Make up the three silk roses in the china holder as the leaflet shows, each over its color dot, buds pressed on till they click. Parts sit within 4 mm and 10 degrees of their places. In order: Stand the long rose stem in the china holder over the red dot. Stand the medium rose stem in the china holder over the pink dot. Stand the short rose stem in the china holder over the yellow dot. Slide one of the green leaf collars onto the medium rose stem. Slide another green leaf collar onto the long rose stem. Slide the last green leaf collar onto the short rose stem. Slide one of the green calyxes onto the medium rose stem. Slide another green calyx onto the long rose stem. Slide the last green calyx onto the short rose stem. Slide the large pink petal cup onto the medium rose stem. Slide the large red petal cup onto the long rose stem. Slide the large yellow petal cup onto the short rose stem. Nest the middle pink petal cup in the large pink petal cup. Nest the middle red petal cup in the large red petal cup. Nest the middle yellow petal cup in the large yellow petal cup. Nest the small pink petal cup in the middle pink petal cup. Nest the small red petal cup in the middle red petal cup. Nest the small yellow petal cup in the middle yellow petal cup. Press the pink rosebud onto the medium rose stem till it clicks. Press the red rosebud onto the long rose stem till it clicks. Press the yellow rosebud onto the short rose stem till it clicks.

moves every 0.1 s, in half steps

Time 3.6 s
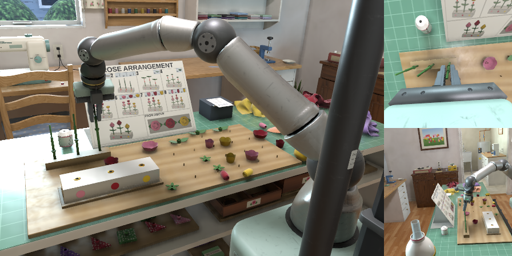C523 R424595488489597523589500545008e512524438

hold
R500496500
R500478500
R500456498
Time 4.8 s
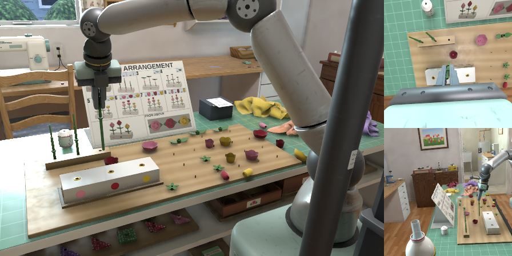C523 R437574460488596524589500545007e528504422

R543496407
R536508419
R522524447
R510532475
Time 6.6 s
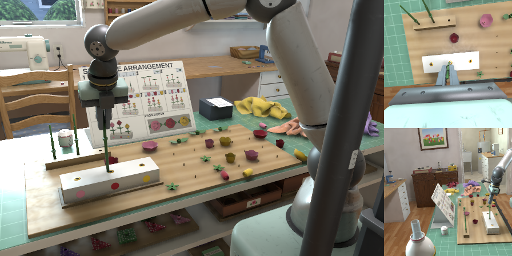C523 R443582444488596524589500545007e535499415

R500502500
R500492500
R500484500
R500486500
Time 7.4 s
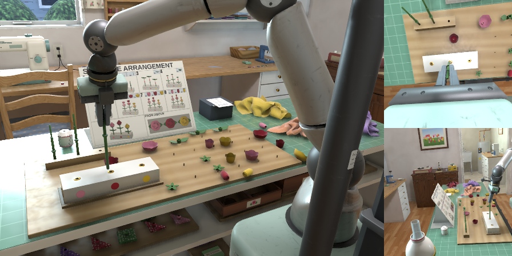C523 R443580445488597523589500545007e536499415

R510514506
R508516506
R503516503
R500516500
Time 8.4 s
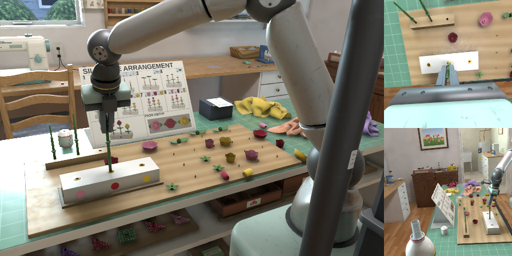C523 R445585445488597523589500545007e536499415

R500520500
R500534500
R500530500
R500516500
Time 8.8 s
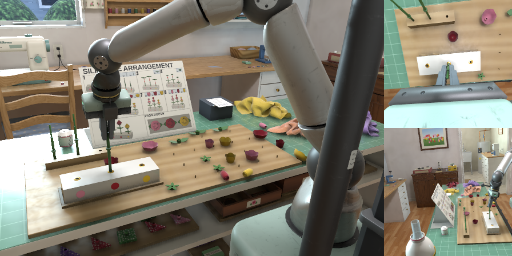C523 R444590445488597523589500545007e534500416

R500508502
R500504500500500500513
hold
R500502500
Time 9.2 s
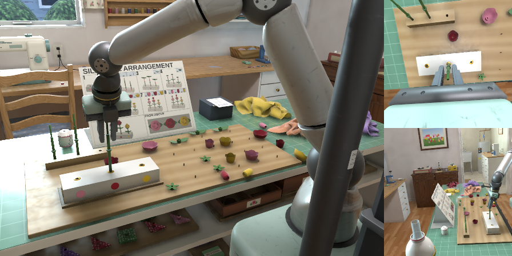C523 R445591445488597523589500545020e534500416

hold
R500494500
R500468500
R500438500
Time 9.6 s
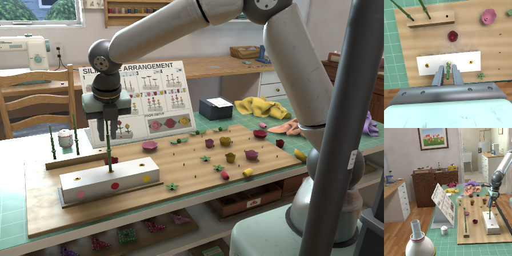C523 R445588445488597523589500545020e535500416

R500418502
R495414505500498500500
R479432522502496501500
R457458544507494502503
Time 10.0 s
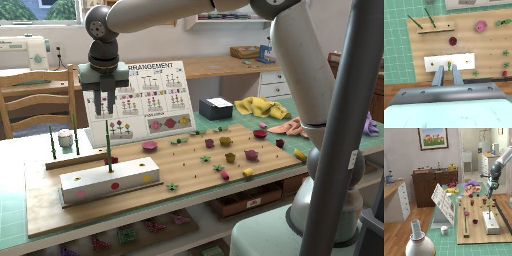C523 R443571447487596524588500547020e537498416

R432488568509490504500
R418508584510488506500
R412518592510488506500
R411522590510488508500
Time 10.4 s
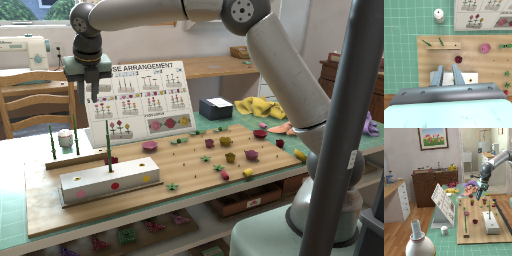C523 R426571464482594529584500554023e523508423

R416528585510490508500
R426536574510490508500
R449544550508492506500
R473544525
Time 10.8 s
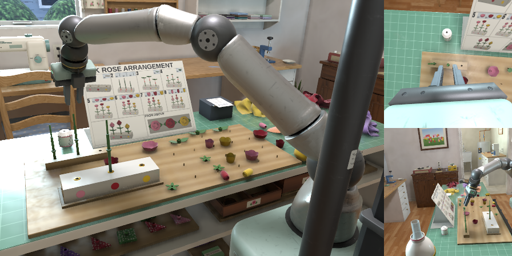C523 R411578480476591533580500559023e511522431

R490526509503498503500
R499510502
hold
hold
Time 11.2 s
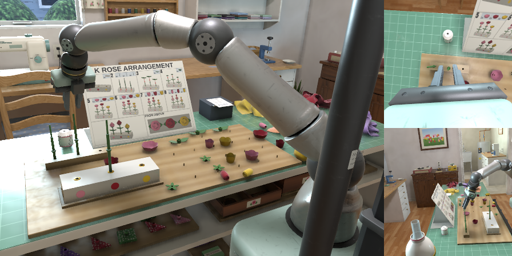C523 R410582481474590534580500560023e510523431

R498522500
R498542500
R500552500
R500550500
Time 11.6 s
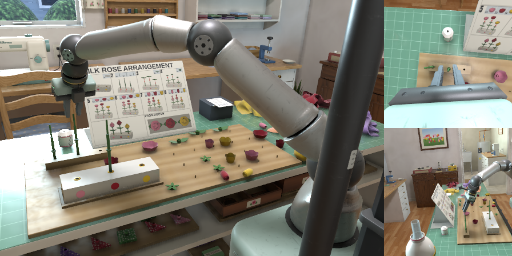C523 R409589481474591534580500560023e509524432

R500550500
R500550500
R500538500
R500526500500500500497
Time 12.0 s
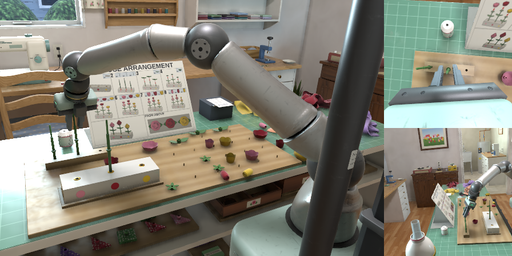C523 R409599481474591534580500560023e508526432

R500514500
R500504498500500500497
hold
R502500500500500500497
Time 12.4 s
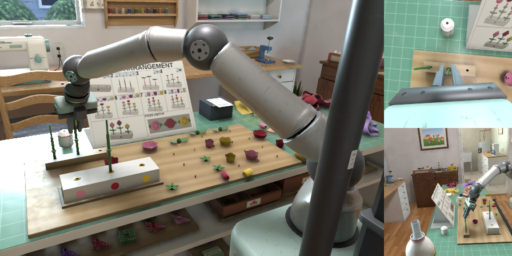C523 R409601481474590534580500560017e507527432

hold
R500500500500500500497
hold
R500500500500500498497
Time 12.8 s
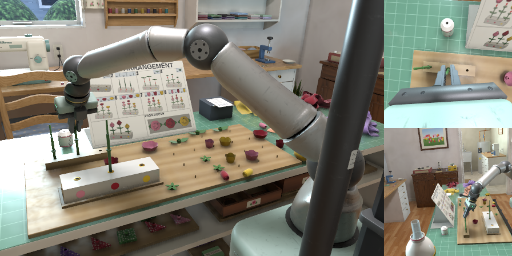C523 R409601481474590534580500560011e507526432

hold
R500496500
R500478500
R500456500
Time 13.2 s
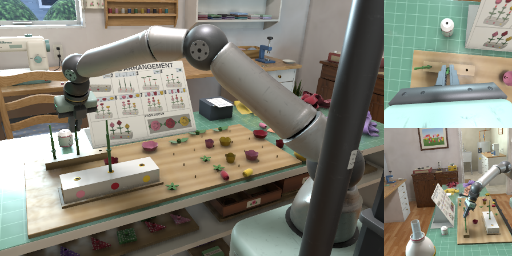C523 R409599481475591534580500560007e508526432

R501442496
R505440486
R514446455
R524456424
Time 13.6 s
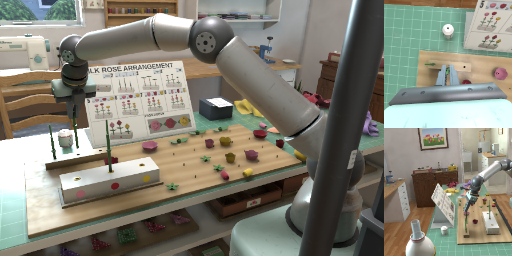C523 R411587476475591534580500560007e511521429

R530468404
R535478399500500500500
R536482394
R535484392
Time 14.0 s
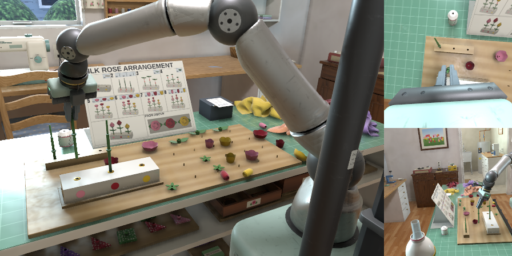C523 R418581454474591534580500560006e520509417

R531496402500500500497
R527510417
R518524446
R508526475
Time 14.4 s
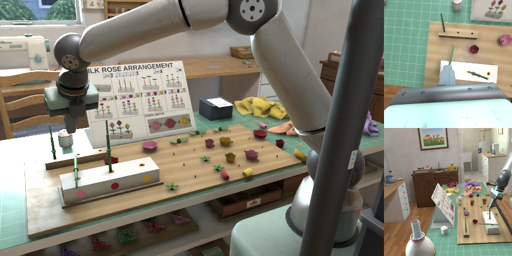C523 R424583436474590534580500560000e526504409

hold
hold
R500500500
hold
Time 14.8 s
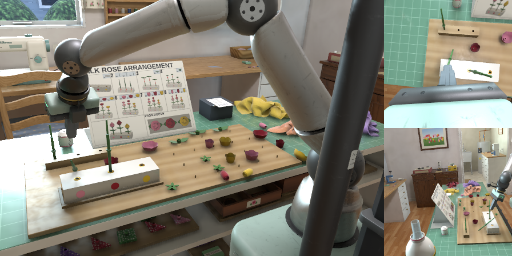C523 R424584436474590534580500560000e526504409

hold
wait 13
R497510503512508507528
R496520507522518515500
R493526506530524519500
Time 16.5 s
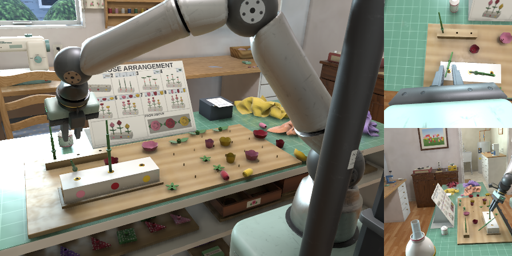C523 R424587436472586543584500555028e525505405

R492528510536528520500
R494530508540528519500
R496526509539528517500
R496520507532522513500
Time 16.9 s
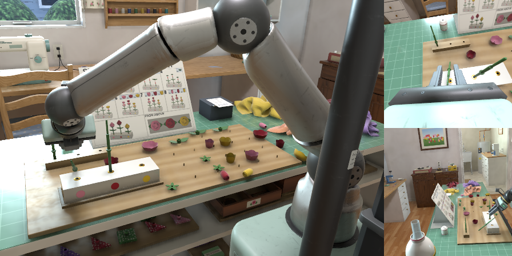C523 R423593439473566570593500536028e518512390

R497516505525516508500
R499508502514510505500
hold
hold
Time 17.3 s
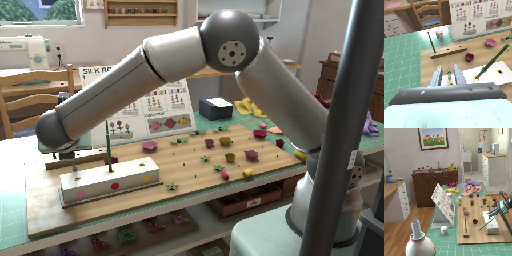C523 R422595439477557579596500528028e514517385

hold
R500522502502500500500
R500542502
R500552502
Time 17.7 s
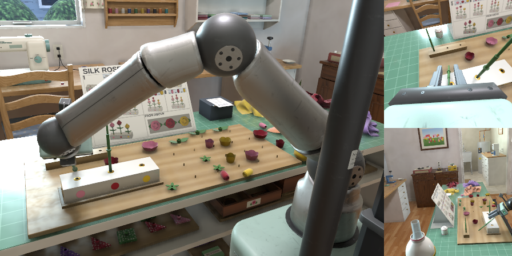C523 R422598439477556579596500528028e512519384

R500550502
R500542500
R500528500500500500497
R500514500
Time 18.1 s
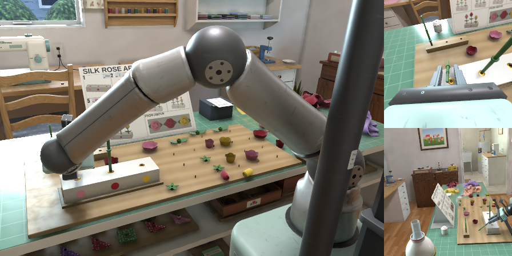C523 R422608440477556580596500528026e509523382

R500506500500500500497
hold
R500498500500500500497
hold
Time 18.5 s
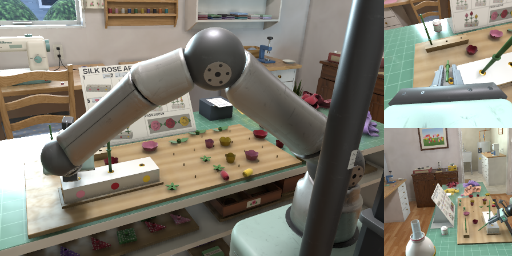C523 R422609440477556580596500528020e509524382

R500500500500500500497
hold
R500500500500500500497
hold
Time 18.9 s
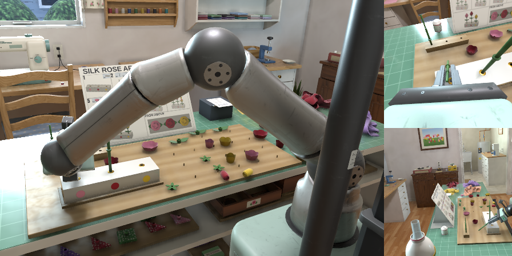C523 R422609440477556580596500528014e509524382

R500500500500500500497
hold
R500500500500500500497
hold
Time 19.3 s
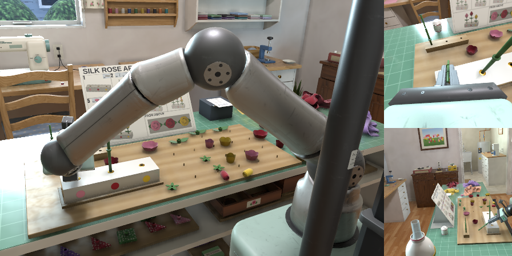C523 R422609440477556580596500528008e509524382

R500496500
R500478500
R500456498498498500500
R500442498491498498500
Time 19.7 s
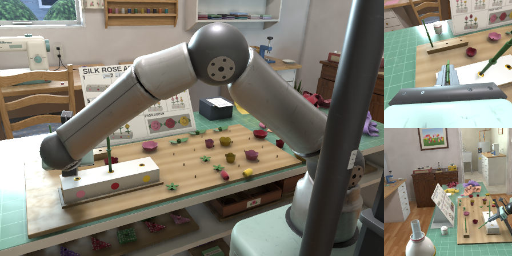C523 R422604440476556579596500529007e511521383

R501436498484496494500
R503432495468494489500
R504430491455490484500
R504448493448488480500
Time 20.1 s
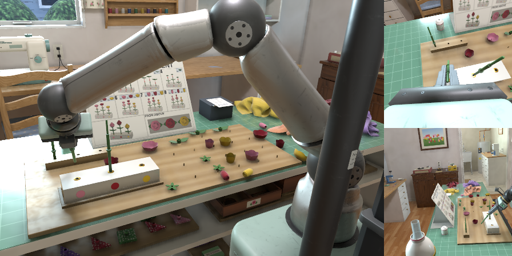C523 R423589438478574563594499533007e519510395

R505470488445486479500
R507482488447486478500
R509486487452488479500
R508502490461490483500
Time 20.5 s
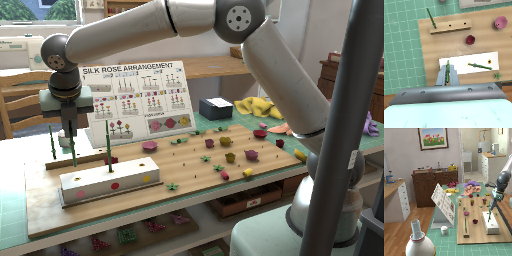C523 R424584436487595529590499543007e520509410

R504518493472494488500
R503516495486498493500
hold
hold
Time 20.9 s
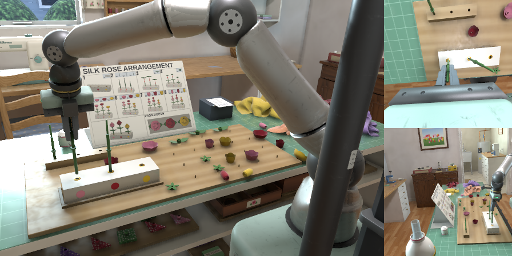C523 R425586435492598516589500545007e518511414

hold
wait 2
R498512500498500500500
R498520500496500499500
R500520500
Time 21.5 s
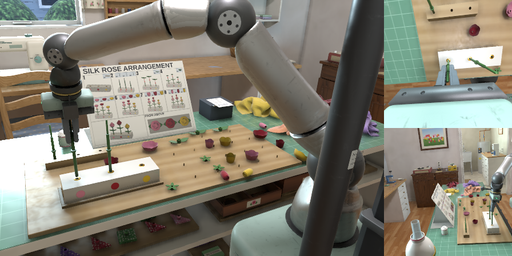C523 R425588435493599515589500545007e517511415

R500516500
R500516500
R500514500
R500508500
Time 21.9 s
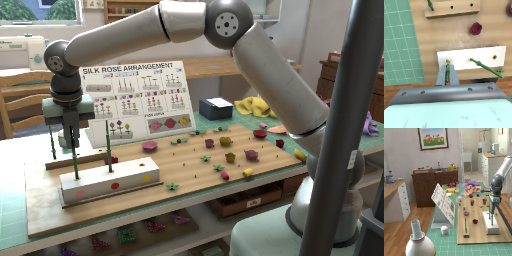C523 R425592435493599514589500545007e517512415

hold
hold
hold
R500518500
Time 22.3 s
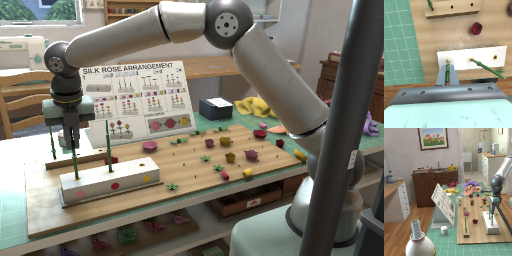C523 R425593435492599514589500545007e516512415

R500534500
R500532500
R500518500
hold
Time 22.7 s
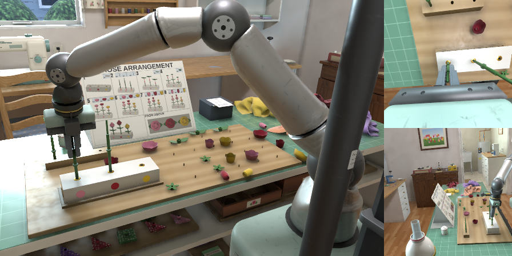C523 R425598435493599514589500545007e515513415

R500502500500500500513
hold
hold
hold
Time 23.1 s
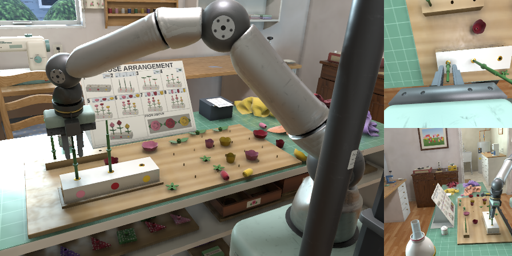C523 R425599435493599514589500545021e515514415

R500494500
R500470500
R500440500
R500418500
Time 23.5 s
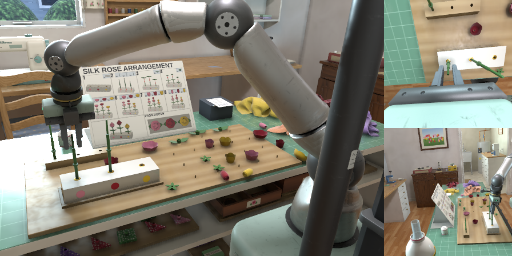C523 R425589435493599514589500545021e517512415

R499412502502500501500
R484428520507500504500
R465454544514500507503
R442484572521500509500
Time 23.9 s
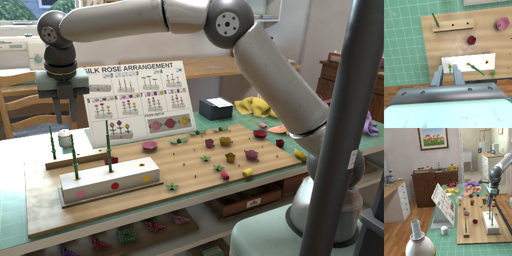C523 R420576442488597522589500545024e517512415

R426504591526500512500
R420516600528500514500
R420520602529500516500
R423526595528500514500
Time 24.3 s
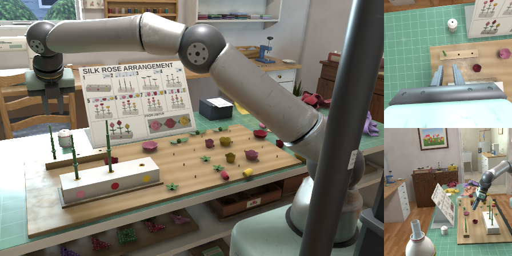C523 R403579463479589541589500545024e505526419

R431534585526500512500
R454542557519500510500
R478542528512498507500
R490526511
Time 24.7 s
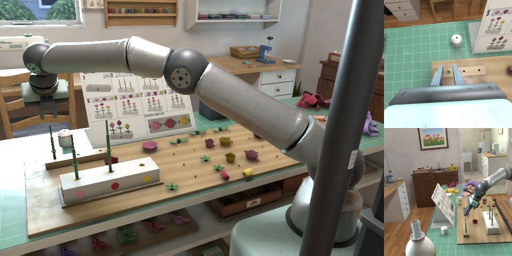C523 R394586473475583550589499546024e497538421

hold
R500502502500500502500
hold
hold
